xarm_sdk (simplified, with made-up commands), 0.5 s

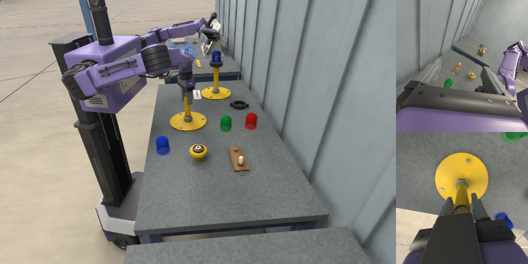R 353 127 890, 0 0 -100, 67 -75 0, 44. L 479 261 1148, 50 -84 -20, -81 -54 22, 94. Base. Camera 644 -917 1418, -18 81 -56, 98 21 -3
right.set_servo_cartesian([353.1, 126.6, 889.7, -180.0, -0.2, 41.7])
right.set_gripper_position(400)
left.set_servo_cartesian([478.6, 261.4, 1147.5, 132.4, -72.5, -10.4])
left.set_gripper_position(850)
base.move(0.0, 0.0, 0.0)

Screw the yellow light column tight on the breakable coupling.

right.set_servo_cartesian([353.2, 126.9, 889.4, -180.2, 0.0, 108.4])
left.set_servo_cartesian([478.7, 261.5, 1147.8, 132.4, -72.6, -10.4])
